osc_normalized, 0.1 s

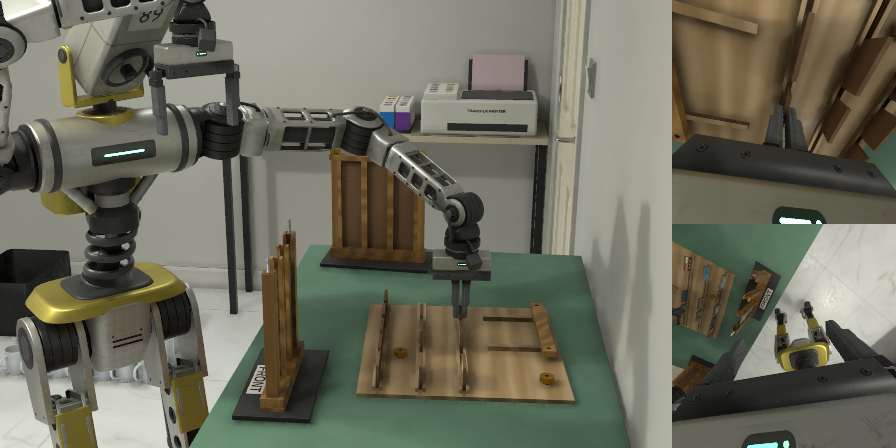R 340 31 489, 0 0 -100, 0 -100 0, 110. L 375 561 50, 0 0 -100, -66 -75 0, 5. Base. Camera 1604 -609 762, -78 55 -30, 58 81 -1

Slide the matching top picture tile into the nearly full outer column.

[0.000, 0.000, 0.000, 0.000, 0.000, 0.000, -1.00, 0.000, 0.000, 0.031, 0.000, 0.000, 0.000, 0.90, 0.000, 0.000, 0.000]
